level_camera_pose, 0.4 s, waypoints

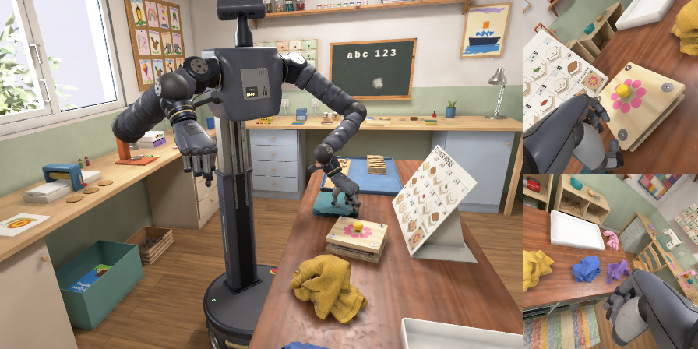R -134 254 682, 0 100 0, 57 0 -82, 0, tips 21 44 80, 17 48 125, 6 43 74, -10 40 66, -22 39 60. L 279 540 1081, 0 100 0, -74 0 67, 18, tips 17 -24 106, 17 -70 108, 6 -44 74, -10 -40 66, -21 -39 59. Base. Camera 629, -2 34 94, 100 5 0
R467564420500600500557500418000t500500500i500500500m500500500r500500500l500500500 L570635520500600500426500567018t500500500i500500500m500500500r500500500l500500500 B500500500

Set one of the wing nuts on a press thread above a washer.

R466564420500600500558500418000r500499501 L570627520500600500426500567018
